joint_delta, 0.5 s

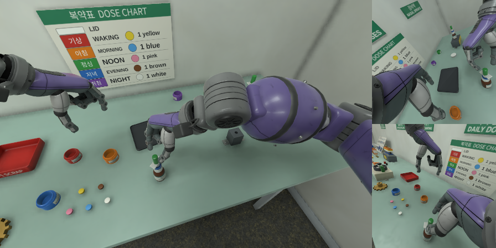R joints 81 47 -61 137 55 -70 64, 382 -8 993, -17 35 -92, 90 44 1, 18, tips 15 24 124, 15 70 125, 6 43 72, -10 40 66. L joints 137 58 -108 115 93 -49 12, 491 133 1052, 0 0 -100, -69 72 0, 47, tips 15 -4 125, 15 -89 125, 6 -44 74, -10 -40 66. Torso joints 439. Base. Head -16 47. Camera 160 -22 1321, 65 -19 -73, -28 -96 0

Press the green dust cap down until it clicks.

R593395433532430285540501t500499500i500500500m500500501r500500500 L500500500500500500500499t500499500i500500500m500500499r500500500 E500500
